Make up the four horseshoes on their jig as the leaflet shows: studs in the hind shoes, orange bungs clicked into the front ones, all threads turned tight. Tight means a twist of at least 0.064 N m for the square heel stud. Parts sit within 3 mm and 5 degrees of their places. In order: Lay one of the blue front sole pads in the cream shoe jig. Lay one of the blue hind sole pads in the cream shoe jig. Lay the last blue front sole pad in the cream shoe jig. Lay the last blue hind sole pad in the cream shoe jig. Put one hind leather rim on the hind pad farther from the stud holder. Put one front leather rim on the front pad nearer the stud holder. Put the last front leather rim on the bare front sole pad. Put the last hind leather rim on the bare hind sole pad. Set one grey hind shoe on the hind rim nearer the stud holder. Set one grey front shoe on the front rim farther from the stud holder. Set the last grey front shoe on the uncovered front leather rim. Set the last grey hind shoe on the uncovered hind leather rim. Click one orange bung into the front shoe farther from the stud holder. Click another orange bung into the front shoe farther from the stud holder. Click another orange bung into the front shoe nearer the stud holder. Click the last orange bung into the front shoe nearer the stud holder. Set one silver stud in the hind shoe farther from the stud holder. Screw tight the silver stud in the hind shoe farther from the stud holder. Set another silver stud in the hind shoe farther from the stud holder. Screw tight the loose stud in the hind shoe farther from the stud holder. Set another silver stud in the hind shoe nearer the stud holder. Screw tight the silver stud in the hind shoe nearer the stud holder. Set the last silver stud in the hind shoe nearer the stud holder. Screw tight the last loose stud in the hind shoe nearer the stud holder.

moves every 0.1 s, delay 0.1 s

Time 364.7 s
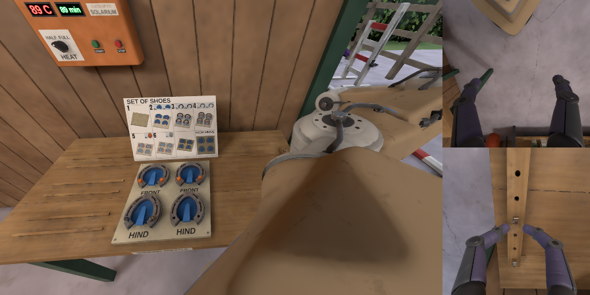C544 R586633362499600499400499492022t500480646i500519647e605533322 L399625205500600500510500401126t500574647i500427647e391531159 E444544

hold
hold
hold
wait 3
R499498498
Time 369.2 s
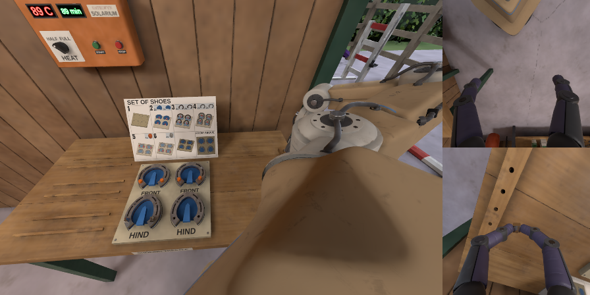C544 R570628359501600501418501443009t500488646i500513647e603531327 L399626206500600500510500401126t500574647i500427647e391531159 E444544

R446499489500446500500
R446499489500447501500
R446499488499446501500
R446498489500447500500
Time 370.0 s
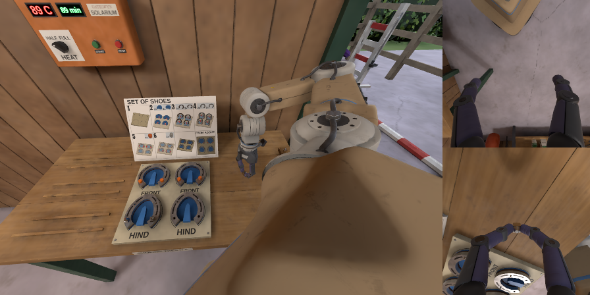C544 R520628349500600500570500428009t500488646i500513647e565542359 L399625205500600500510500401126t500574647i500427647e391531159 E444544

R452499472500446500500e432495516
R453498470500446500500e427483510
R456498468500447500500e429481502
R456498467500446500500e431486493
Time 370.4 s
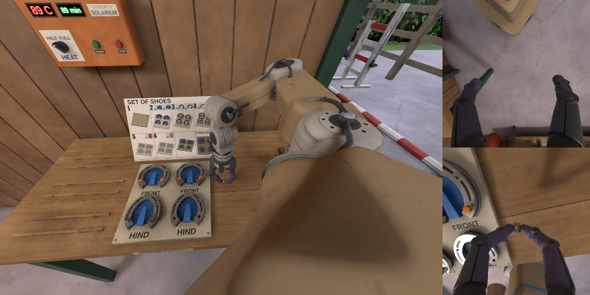C544 R499629337500600501600500502009t500488646i500513647e534537363 L399626205500600500510500401126t500574647i500427647e392531159 E444544

R456498466499446500500
R457498466499447500500
R457499466499446501500
R458499467499448501500
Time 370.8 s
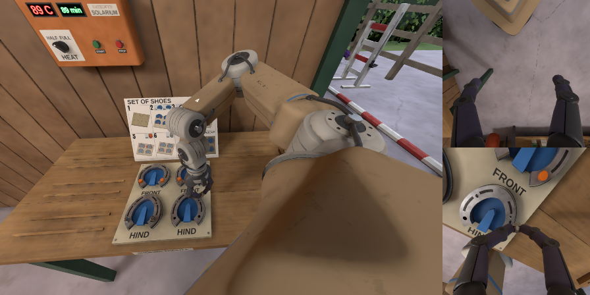C544 R480628322501600501567499575009t500488646i500513647e508535356 L399626205500600500510500401126t500574647i500427647e392531159 E444544

R462499470500452501500
R469501475500461501500
R479503483500472501500
R487505489500482500500e486501487
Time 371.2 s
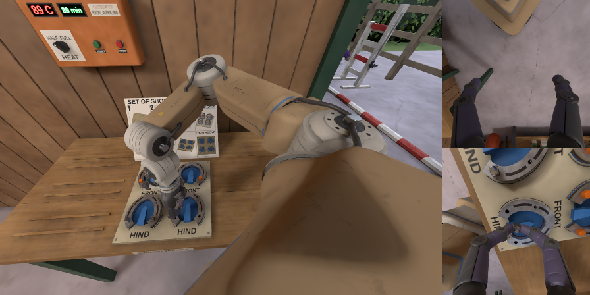C544 R464629310500600501506499600009t500488646i500513647e493536346 L400626205500600500510500401126t500574647i500427647e392531159 E444544

R494508495500491500500e491503492
R498509498500495501500e497505497
R500506500
hold
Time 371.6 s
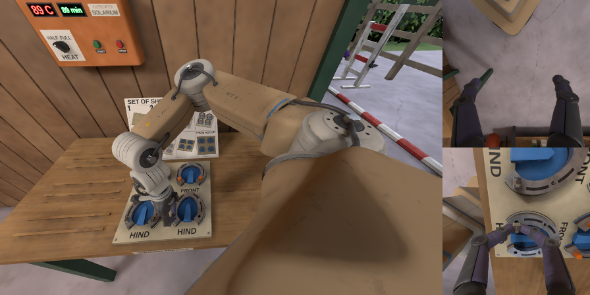C544 R461633308500600501492499600009t500488646i500513647e490537343 L400626205500600500510500401126t500574647i500427647e392531159 E444544

hold
hold
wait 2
R503499500
hold
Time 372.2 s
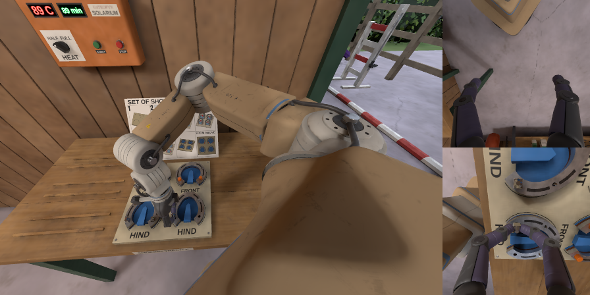C544 R461633308500600501493499600009t500488646i500513647e490537343 L399626205500600500510500401126t500574647i500427647e392531159 E444544

R502498501
hold
R501499500
hold
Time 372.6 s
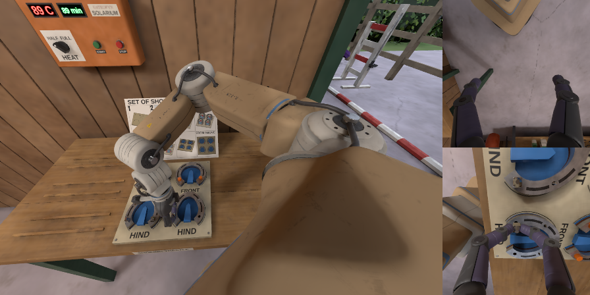C544 R461633308500600501493499600009t500488646i500513647e490537344 L399626205500600500510500401126t500574647i500427647e392531159 E444544

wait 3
R502499500499500500500
R502500500
R502501500
R501501500
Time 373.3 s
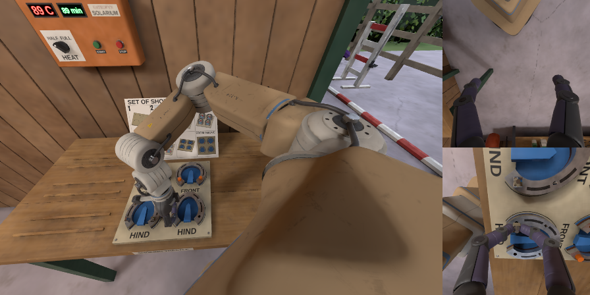C544 R461634308500600500493500600009t500488646i500513647e491538344 L399626205500600500510500401126t500574647i500427647e392531159 E444544

R501501500
hold
R502501500
hold
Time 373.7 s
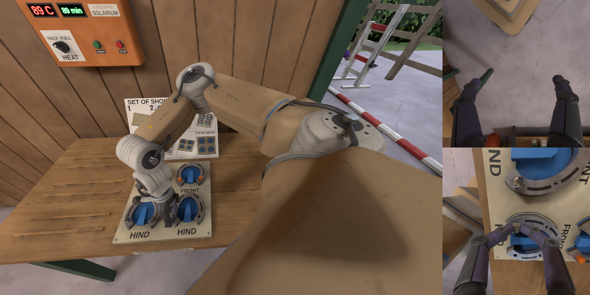C544 R461635308500600500493500600009t500488646i500513647e491538344 L399626205500600500510500401126t500574647i500427647e392531159 E444544

R501501501
hold
hold
hold
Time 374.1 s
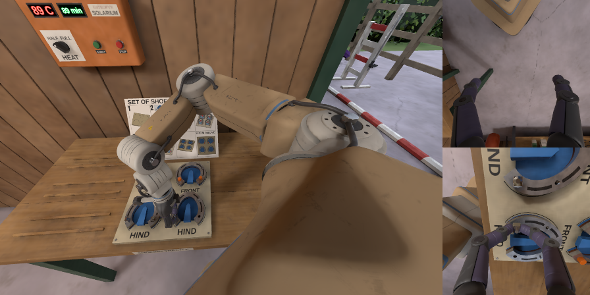C544 R461635308500600500493500600009t500488646i500513647e491539344 L399626205500600500510500401126t500574647i500427647e392531159 E444544

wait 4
R501499500500503500500
R501499500500524500500
R501499500500546500500
R501499500500555500500
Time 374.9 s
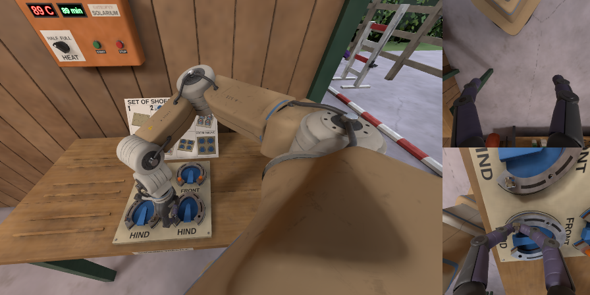C544 R461635308500600500528500596009t500488646i500513647e491540344 L399626205500600500510500401126t500574647i500427647e392531159 E444544

R502499500500556500500e501505501
R502500500500558500500e500499500
R502499500500557500500
R502499500500557500500e499501499
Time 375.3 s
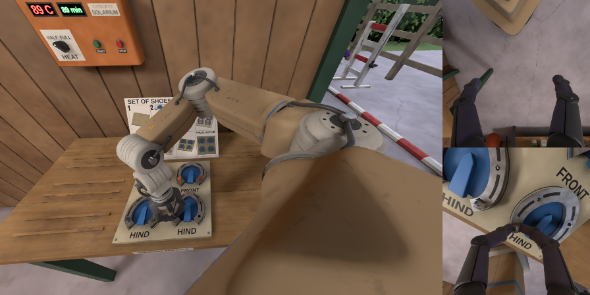C544 R461636308500600500591500541009t500488646i500513647e492542345 L399626205500600500510500401126t500574647i500427647e392531159 E444544

R502499500500557500500e497498498
R501499500500557500500
R501499499500556500500e499501499
R502499500500558500500e499498499
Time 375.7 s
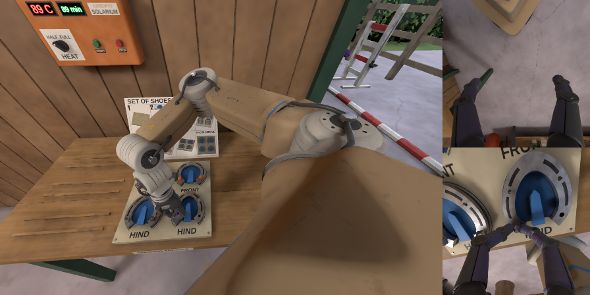C544 R461635308500600500591500459009t500488646i500513647e492541344 L399625205500600500510500401126t500574647i500427647e392531159 E444544

R501499500500558500500
R501499499500557500500e499501499
R501499499500556500500e499499499
R501499500500557500500
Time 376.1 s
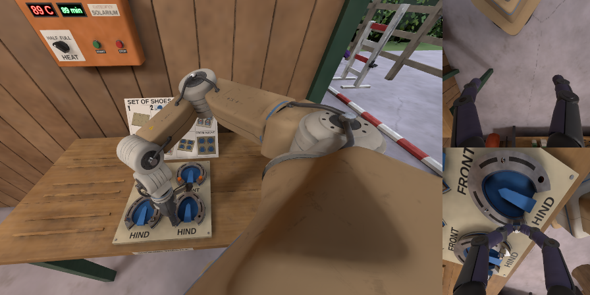C544 R461636308500600500527500404009t500488646i500513647e491542344 L399626205500600500510500401126t500574647i500427647e392531159 E444544

R501499500500556500500e499500499
R501499500500557500500e498497499
R501499500500557500500
R501499500500557500500e500500500
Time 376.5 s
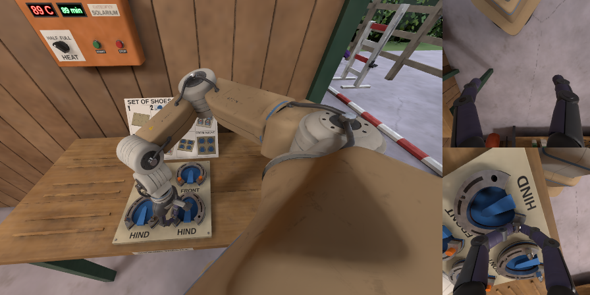C544 R461635308500600500444500417009t500488646i500513647e492542345 L399625205500600500510500401126t500574647i500427647e392531159 E444544

R501499500500557500500e499499499
R501499500500558500500e500501500
R501499500500558500500e499500499
R501499500500556500500e500500500
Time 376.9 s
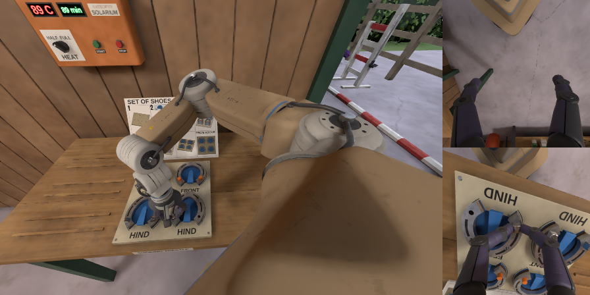C544 R461635308500600500401500489009t500488646i500513647e491542344 L399626205500600500510500401126t500574647i500427647e392531159 E444544

R501499500500552500500
R501499500500534500500
hold
hold
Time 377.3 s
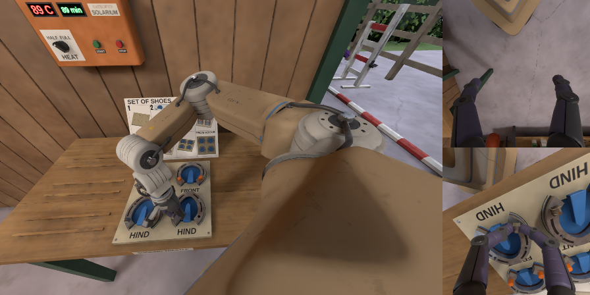C544 R461635308501600500408501539009t500488646i500513647e492543345 L399626205500600500510500401126t500574647i500427647e392531159 E444544

hold
Rt500506498i500491497
Rt500499500i500499500
Rt500498500i500502500
Rt500496500i500504500
Rt500493499i500508499
Rt500493500i500507500
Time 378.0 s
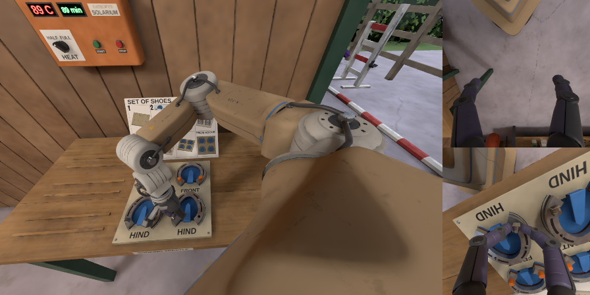C544 R461635309500600500408501538018t500483646i500517647e492543345 L399626205500600500510500401126t500574647i500427647e392531159 E444544

Rt500496500i500504500
hold
R501499500500488500500
R501499500500465500500
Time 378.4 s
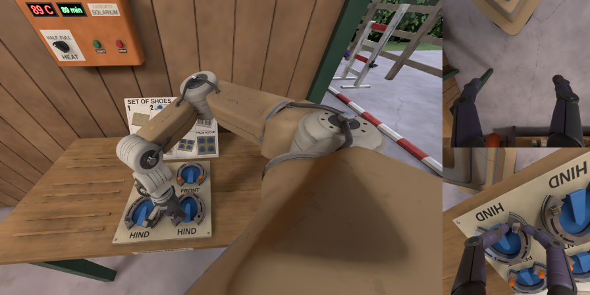C544 R461635309501600500405501532025t500479646i500521647e492543345 L399626205500600500510500401126t500574647i500427647e392531159 E444544

R502498500500449501500e498490499
R502498499500444501500
R501498499500443500500
R502498500500444499500
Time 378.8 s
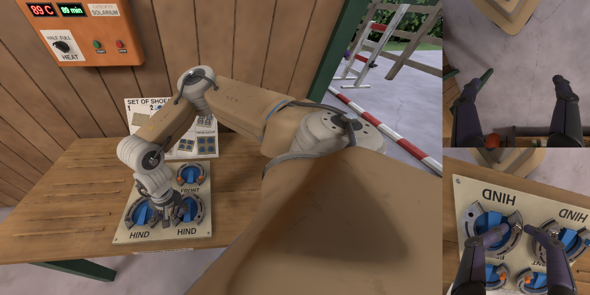C544 R461635308500600500412500453025t500479646i500521647e491539344 L399626205500600500510500401126t500574647i500427647e392531159 E444544

R501498500499444500500e496490497
R501499500499444500500
R502499500500443500500
R502499500500443501500
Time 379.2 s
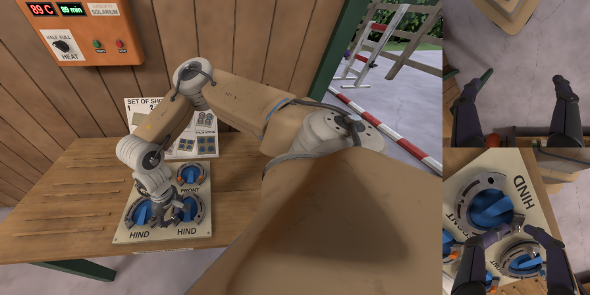C544 R461635308501600500477500403025t500479646i500521647e489535343 L399625205500600500510500401126t500574647i500427647e392531159 E444544

R501498500500443501500e496489495
R502498501500444500500
R502498500500445500500
R501499500500444500500
